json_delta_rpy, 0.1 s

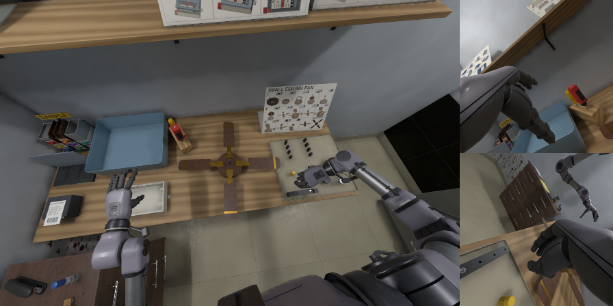R 280 -417 143, 24 22 -95, -30 94 14, 18, tips 15 30 124, 22 64 125, 5 63 126, -11 40 66, -27 37 60. L 448 280 328, 70 -12 -71, -70 12 -71, 96, tips 15 12 123, 26 -105 124, 5 -106 125, -16 -106 122, -40 -102 103. Base. Head -18 66. Camera 217 -18 915, 39 -13 -91, -31 -95 0

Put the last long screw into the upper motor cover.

{"right": {"position": {"x": -10.1, "y": -14.0, "z": -2.1}, "rotation": {"roll": -2.4, "pitch": 2.8, "yaw": 0.6}}}
